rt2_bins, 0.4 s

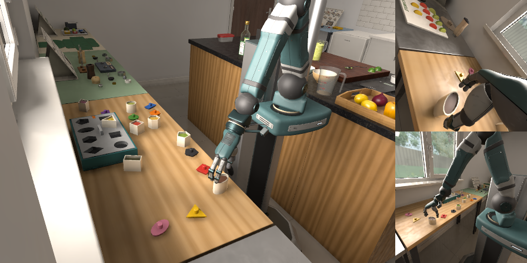R 244 -412 74, -8 -4 -100, 49 -87 0, 76, tips 15 1 124, 24 92 125, 6 92 125. Base. Camera 884 -840 643, -78 40 -48, 43 90 5

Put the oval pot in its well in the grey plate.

0 128 128 124 130 124 123 52 128 128 128 128 128 128 128 128 128 128 128 128
